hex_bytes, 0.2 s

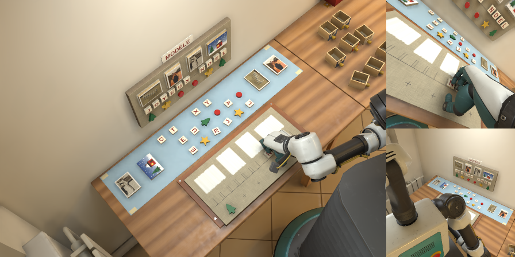R 153 1278 570, 4 100 -6, -61 7 79, 16, tips 17 25 107, 17 68 107, 6 44 74, -10 40 66, -22 39 60. Base. Camera 1298, -7 88 47, 100 8 0

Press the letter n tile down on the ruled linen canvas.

80D8007B3800800800D5280080080080680080C800800800800800800800800800800800800
